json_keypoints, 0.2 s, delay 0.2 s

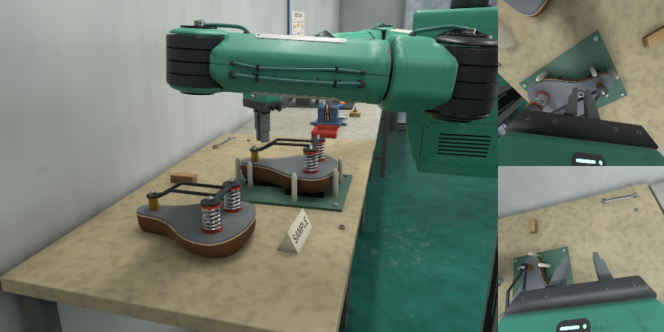R 513 -245 191, 61 1 -79, 2 -100 0, 46. L 493 -20 150, -1 0 -100, 79 -61 -1, 12. Base. Camera 118 969 414, 37 -88 -31, -93 -38 -3
{"right": {"points": [439.7, -246.2, 285.8, 512.8, -212.1, 191.0, 514.0, -277.9, 191.2]}, "left": {"points": [494.2, -19.8, 270.2, 505.7, -30.1, 150.1, 480.4, -10.5, 150.3]}, "base": [0.0, 0.0, 0.000]}

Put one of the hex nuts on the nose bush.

{"right": {"points": [439.9, -246.4, 285.7, 513.0, -212.3, 190.9, 514.2, -278.2, 191.1]}, "left": {"points": [529.5, -54.0, 267.6, 538.0, -58.5, 147.6, 519.8, -50.2, 147.6]}, "base": [0.1, 0.0, 0.000]}
